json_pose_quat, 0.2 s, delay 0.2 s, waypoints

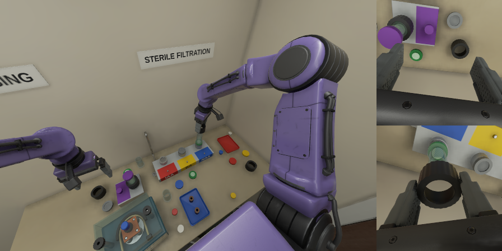R 522 -349 212, 9 5 -99, -48 88 0, 55. L 470 161 233, 0 0 -100, 7 100 0, 94. Base. Camera 121 -41 695, 63 -36 -69, -50 -87 0
{"right": {"position": [0.522, -0.349, 0.212], "rotation": [0.048, -0.245, 0.968, 0.014], "gripper": 0.055}, "left": {"position": [0.470, 0.161, 0.233], "rotation": [0.000, -0.037, -0.999, 0.000], "gripper": 0.094}, "base": [0.000, 0.000, 0.000]}

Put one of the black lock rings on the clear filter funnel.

{"right": {"position": [0.525, -0.348, 0.144], "rotation": [0.048, -0.239, 0.970, 0.014], "gripper": 0.045}, "left": {"position": [0.470, 0.160, 0.233]}}
